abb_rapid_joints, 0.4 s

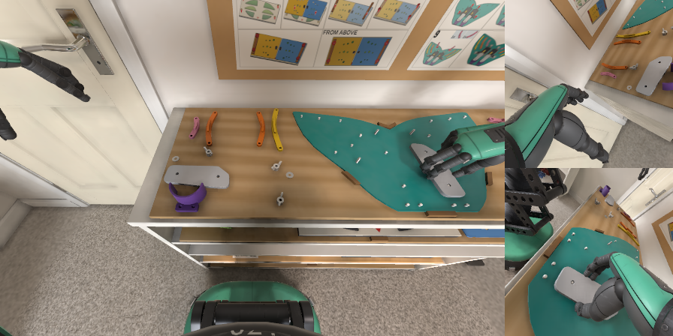R joints 53 92 -50 90 130 -81 -96, 410 -448 31, 4 2 -100, 5 100 2, 49, tips 15 12 124, 24 75 125, 7 77 126, -10 42 56, -22 42 51. L joints 26 61 24 121 86 -100 -6, 428 348 191, 0 0 -100, -85 53 0, 96, tips 15 12 123, 21 -106 124, 4 -106 125, -13 -107 122, -28 -104 102. Torso joints 179. Base. Head 0 43. Camera 170 0 392, 58 0 -82, 0 -100 0
T_ROB_R: MoveAbsJ [52.5,92.4,-49.6,89.6,130.4,-81.0,-96.4], vmax, fine, tool0;
T_ROB_R: g_MoveTo 48.7;
T_ROB_R: Set_thumb [15.3,12.3,124.4];
T_ROB_R: Set_index [24.1,75.3,125.4];
T_ROB_R: Set_middle [6.8,76.7,125.5];
T_ROB_R: Set_ring [-9.7,42.5,56.0];
T_ROB_R: Set_little [-21.9,41.7,50.9];
T_ROB_L: MoveAbsJ [25.6,61.4,24.2,121.0,85.6,-99.5,-5.6], vmax, fine, tool0;
T_ROB_L: g_MoveTo 96.0;
T_ROB_L: Set_thumb [15.1,12.0,123.1];
T_ROB_L: Set_index [21.1,-105.7,124.2];
T_ROB_L: Set_middle [4.0,-106.2,125.3];
T_ROB_L: Set_ring [-12.5,-106.9,121.5];
T_ROB_L: Set_little [-28.1,-104.4,102.2];
Set_torso [179.1];
Set_base [0.0,0.0,0.0];
Set_head [0.0,42.9];

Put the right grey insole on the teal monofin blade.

T_ROB_R: MoveAbsJ [52.5,92.3,-49.6,89.6,130.4,-81.0,-96.5], vmax, fine, tool0;
T_ROB_R: g_MoveTo 59.6;
T_ROB_R: Set_thumb [15.3,6.2,124.3];
T_ROB_R: Set_index [24.0,82.7,125.4];
T_ROB_R: Set_middle [6.9,83.6,125.6];
T_ROB_R: Set_ring [-9.8,41.6,57.4];
T_ROB_R: Set_little [-21.4,41.3,51.8];
Set_head [0.0,42.7];
